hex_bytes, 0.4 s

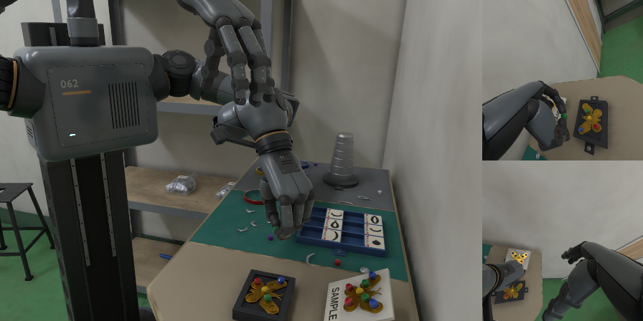R -12 68 490, 0 100 0, 63 0 -77, 96, tips 17 -13 122, 29 106 123, 6 107 125, -18 107 121. L 69 318 538, 0 100 1, -42 -1 91, 0, tips 17 -33 107, 25 -55 109, 6 -45 66, -13 -42 59. Base. Camera 440, 0 33 94, 100 -1 0

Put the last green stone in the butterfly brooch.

8008008008008008000008008008008008008008008008008008008008447DBB80800800800FFF80A7FD7FD80D80E7F48008008008017FD7EC8008007FD
